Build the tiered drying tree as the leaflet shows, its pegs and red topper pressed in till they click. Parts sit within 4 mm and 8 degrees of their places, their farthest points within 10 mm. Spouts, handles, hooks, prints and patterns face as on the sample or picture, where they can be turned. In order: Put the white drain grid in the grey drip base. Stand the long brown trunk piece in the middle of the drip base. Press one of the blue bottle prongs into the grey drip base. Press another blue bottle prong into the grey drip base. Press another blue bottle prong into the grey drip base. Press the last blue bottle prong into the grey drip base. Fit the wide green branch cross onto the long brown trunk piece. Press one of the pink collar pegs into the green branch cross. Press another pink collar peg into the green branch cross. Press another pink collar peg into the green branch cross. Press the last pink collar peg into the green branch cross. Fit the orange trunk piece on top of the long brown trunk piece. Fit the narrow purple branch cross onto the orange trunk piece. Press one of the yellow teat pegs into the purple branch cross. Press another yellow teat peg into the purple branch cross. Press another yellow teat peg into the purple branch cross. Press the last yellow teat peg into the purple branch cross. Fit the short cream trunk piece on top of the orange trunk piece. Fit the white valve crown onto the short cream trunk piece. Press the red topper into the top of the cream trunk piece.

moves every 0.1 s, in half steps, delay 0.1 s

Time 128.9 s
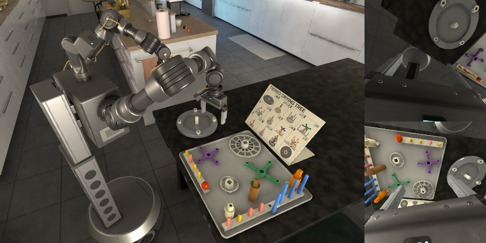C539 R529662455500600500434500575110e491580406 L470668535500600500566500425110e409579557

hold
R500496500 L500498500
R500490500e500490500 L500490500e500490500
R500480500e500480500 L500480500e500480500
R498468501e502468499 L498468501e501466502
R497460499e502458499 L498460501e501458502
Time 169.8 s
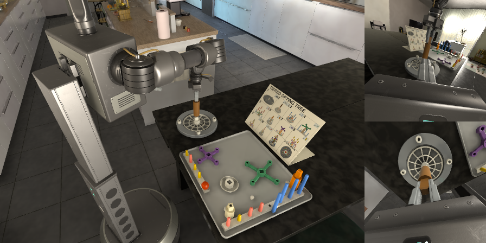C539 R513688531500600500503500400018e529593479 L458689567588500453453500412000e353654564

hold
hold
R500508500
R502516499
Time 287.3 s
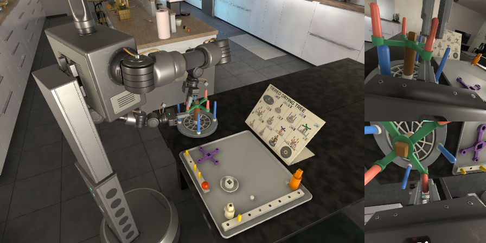C539 R499688517478597488547500412024e534592475 L502703517598500520520500402000e377674492

R497498499
hold
hold
hold
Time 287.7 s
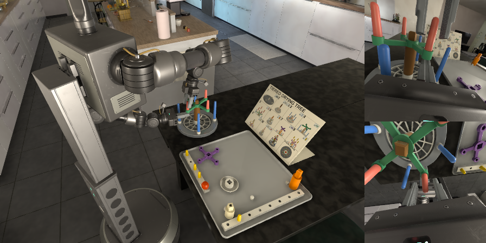C539 R499688517478597488547500412038e534592474 L502703517598500520520500402000e377674492

R502478499 L481500495
R502452499 L458500492
R507416497 L435494490500502500500
R513396490502500499505 L425484492500502500500
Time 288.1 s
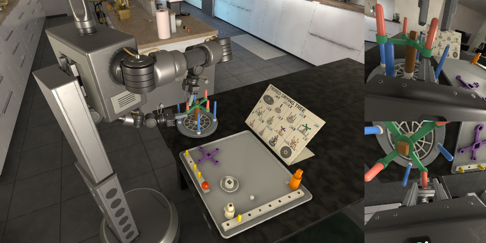C539 R499680516477597488547500412038e535587473 L495703516598500519519500402000e371674490

R529388481501500497500e526414468 L424474499500504500500
R542396472502498495500e528396458 L428466504500504500500
R558414463502498495500e529410449 L433458511500504500500
R570436456502498495500e531430439 L436454514500506500500
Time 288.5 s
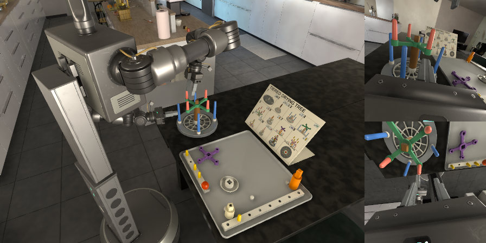C539 R507660512480598490548500412043e541570466 L481697516599500517517500401000e356673490

R585458445503500492500 L440450516500506500500
R596476438503500492500 L443446519499506498500
R600494434505498491500 L446444520499506498500
R607510434505498491500 L448444520500506500500
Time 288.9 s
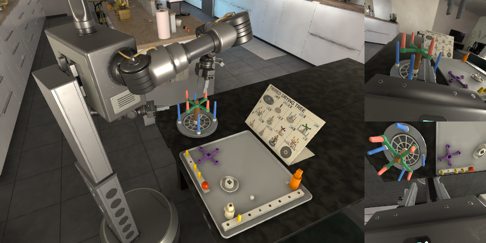C539 R524655501485599492548500412043e548563451 L470687520599500513513500401000e343670493

R604520433504498490500 L448442522502506499500
R606526432504500490500 L449442523502506499500
R603528431506500489500e524510423 L449442523499508498500
R603530429506498489500e521508420 L449442523499508498500
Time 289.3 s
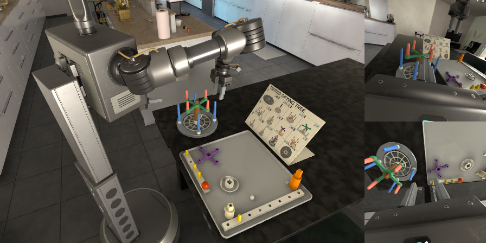C539 R541658490491599495549500413043e553565439 L462678523600500509509500400000e334667498

R600528428506498489500e519516416 L451442523
R598528424506498489500 L455444523500506500500
R595528421504500490500 L474450520500506500500
R594530420504500490500 L491464515
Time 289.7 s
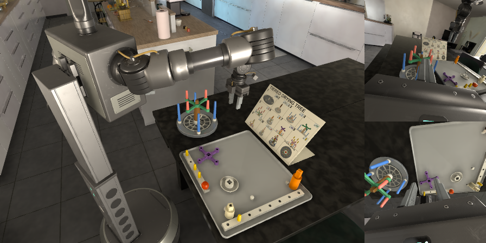C539 R560664476497600499550500413043e556568424 L453667528600501505505500400000e324662505

R594530418504500490500 L501482508
R591530417506498489500 L502492504
R590528415506498489500
R587528412506498489500
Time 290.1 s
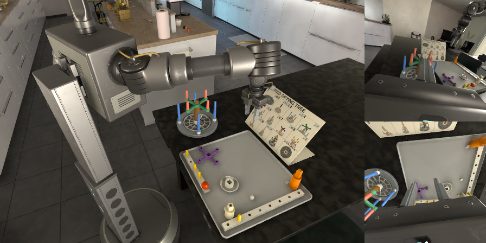C539 R577670460504600502550500414043e557572409 L452664529600500504504500400000e322661509

R584528411506500489500
R582528410507500491500
R582528410507498491500e490530435
R581528408506498489500e487530443
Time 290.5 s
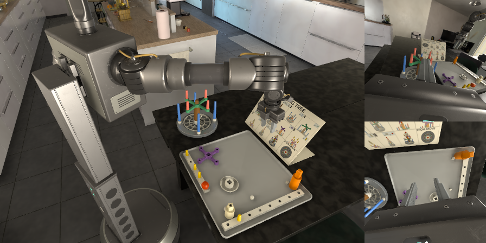C539 R593675443510599506551500414043e556576396 L452663529600500504504500400000e322661509

R580530406506498489500
R580534406504500490500
R576538408504500490500
R574544413504500490500
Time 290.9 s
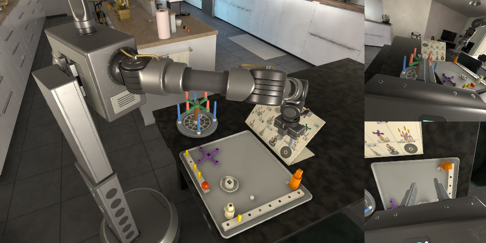C539 R608681425516598510552500414043e554581386 L452663529600500504504500400000e322661509

R569556421507498491500
R560566432505498491500
R539566453
R520556476
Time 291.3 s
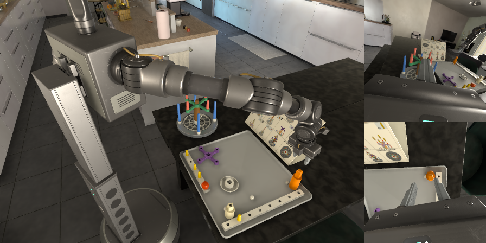C539 R621693409521597513553500415043e554592388 L452663529600500504504500400000e322661509

R507534497
R501514502
R499502503
hold
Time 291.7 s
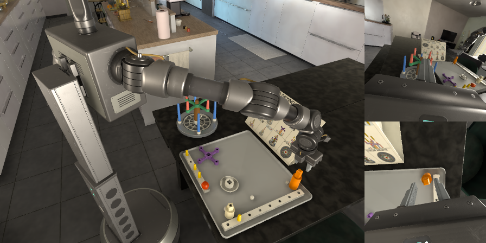C539 R622698409522597513553500415043e554596390 L452664529600500504504500400000e322661509

L500500500
R500512500502500499500
R500532500502496499500
R498552501
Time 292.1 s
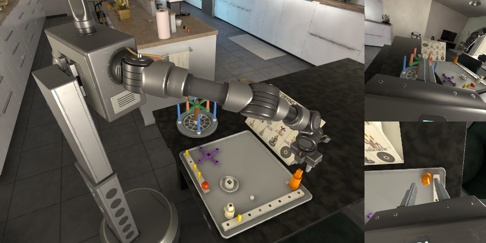C539 R622699408522597514553500415043e554597390 L452664529600500504504500400000e322661509

R498566501500496500500
R500562500
R500550500
R500530500
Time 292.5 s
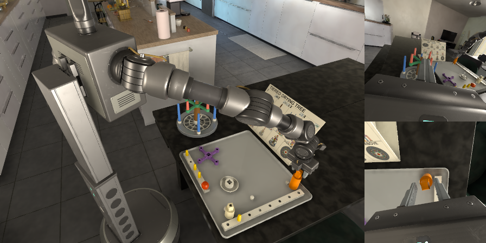C539 R622710409522597515555500416043e553607396 L452664529600500504504500400000e322661509

R500514500
hold
hold
R500500500500498500460
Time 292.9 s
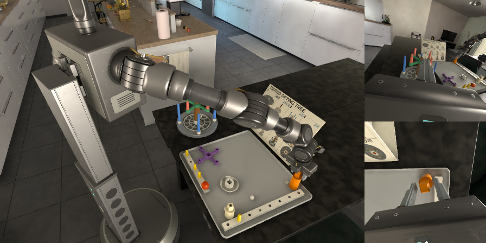C539 R622713409522596515555500416043e552611399 L452664529600500504504500400000e322661509

R500500500500498500460
R500500500500500500461
hold
hold
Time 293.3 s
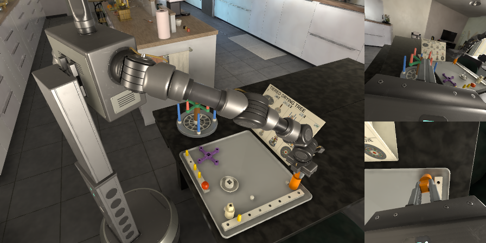C539 R622713409522597515555500416018e552611399 L452664529600500504504500400000e322661509

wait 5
R498498501
hold
hold
R499498498
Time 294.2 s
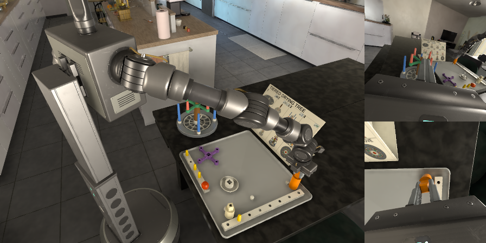C539 R622713409522596515555500416018e552611398 L452664529600500504504500400000e322661509

hold
hold
R501476502
R499448503
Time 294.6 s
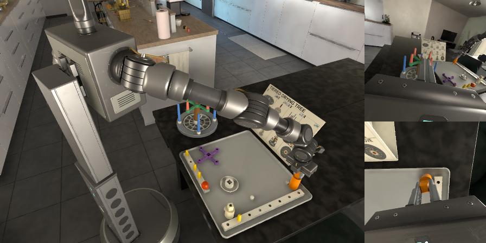C539 R622713408522597515555500416018e552611398 L452664529600500504504500400000e322661509

R493414509
R481394517500502500500
R470390532500504500500
R459396543500506500500
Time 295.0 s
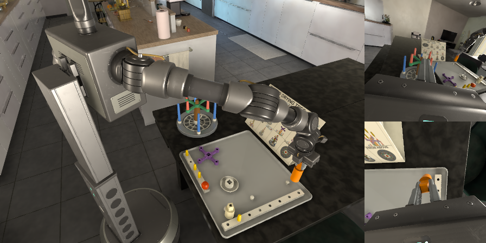C539 R620695411523596514554500416018e553593386 L453664529600500504504500400000e322661509

R450408558500506500500
R442414568501508502500
R435424577501508502500
R430432581501510502500
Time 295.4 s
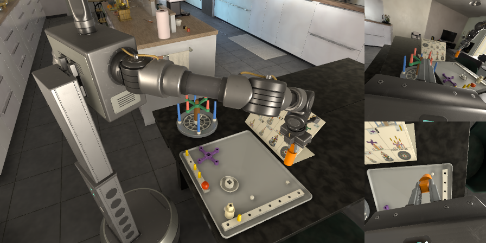C539 R610678423523596513550500413018e552583378 L453664529600500504504500400000e322661509

R427442585498512501500
R422446589498512501500
R421454591500512500500
R419458592501512502500
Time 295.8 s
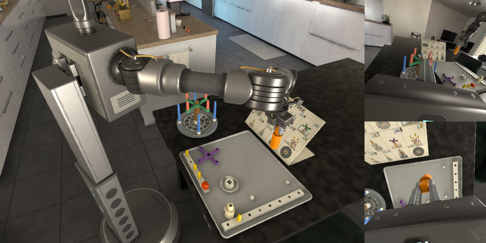C539 R596668439525596511543499410018e553579381 L452664529600500504504500400000e322661509

R419464592501512502500
R419466592501510502500e518476575
R418470595500512500500
R416470596500512500500
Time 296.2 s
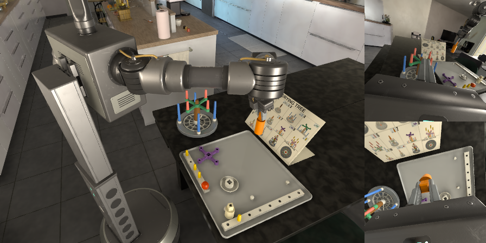C539 R580662456525596510536500407018e556575393 L453664529600500504504500400000e322662509

R416472596500512500500e512470606
R417476593501512502500e504456618
R417478593501512502500e495444623
R417480593501512502500e487450625
